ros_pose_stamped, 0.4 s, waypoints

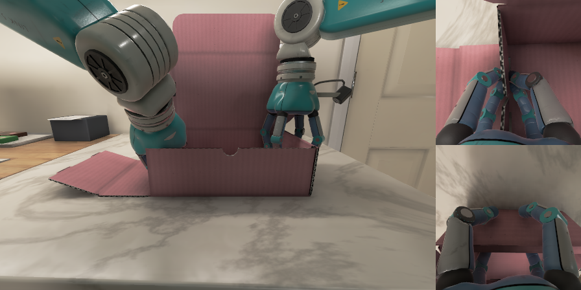R 511 -86 39, -1 0 -100, -80 61 0, 40, tips 0 -27 123, 27 0 124, 0 27 123, -26 0 123. L 495 139 20, 64 12 -76, 61 -69 40, 0, tips 0 7 123, 8 0 124, 0 -7 123, -8 0 123. Base. Head 6 15. Camera 170 10 144, 96 10 -26, 10 -99 0
right_pose: {position: {x: 0.5111, y: -0.0861, z: 0.0393}, orientation: {x: 0.444, y: -0.896, z: -0.001, w: 0.003}}
right_gripper: {position: 0.0401}
right_thumb: {thumb_x: 0.0000, thumb_y: -0.0265, thumb_z: 0.1230}
right_index: {index_x: 0.0272, index_y: 0.0000, index_z: 0.1235}
right_middle: {middle_x: 0.0000, middle_y: 0.0270, middle_z: 0.1229}
right_ring: {ring_x: -0.0263, ring_y: 0.0000, ring_z: 0.1230}
left_pose: {position: {x: 0.4949, y: 0.1386, z: 0.0198}, orientation: {x: 0.856, y: 0.386, z: 0.334, w: 0.082}}
left_gripper: {position: 0.0002}
left_thumb: {thumb_x: 0.0000, thumb_y: 0.0065, thumb_z: 0.1230}
left_index: {index_x: 0.0085, index_y: 0.0000, index_z: 0.1236}
left_middle: {middle_x: 0.0000, middle_y: -0.0071, middle_z: 0.1230}
left_ring: {ring_x: -0.0083, ring_y: 0.0000, ring_z: 0.1226}
base: {forward: 0.0000, left: 0.0000, turn_left: 0.000}
head: {pan: 0.103, tilt: 0.261}

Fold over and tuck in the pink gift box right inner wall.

right_pose: {position: {x: 0.5110, y: -0.0862, z: 0.0377}, orientation: {x: 0.444, y: -0.896, z: 0.000, w: 0.003}}
right_gripper: {position: 0.0285}
right_thumb: {thumb_x: 0.0000, thumb_y: -0.0134, thumb_z: 0.1230}
right_index: {index_x: 0.0131, index_y: 0.0000, index_z: 0.1234}
right_middle: {middle_x: 0.0000, middle_y: 0.0281, middle_z: 0.1228}
right_ring: {ring_x: -0.0218, ring_y: 0.0000, ring_z: 0.1231}
left_pose: {position: {x: 0.4950, y: 0.1389, z: 0.0162}, orientation: {x: 0.856, y: 0.383, z: 0.338, w: 0.082}}
left_gripper: {position: 0.0000}
left_thumb: {thumb_x: 0.0000, thumb_y: -0.0074, thumb_z: 0.1141}
left_index: {index_x: -0.0125, index_y: 0.0020, index_z: 0.1104}
left_middle: {middle_x: 0.0010, middle_y: 0.0130, middle_z: 0.1101}
left_ring: {ring_x: 0.0097, ring_y: 0.0020, ring_z: 0.1115}
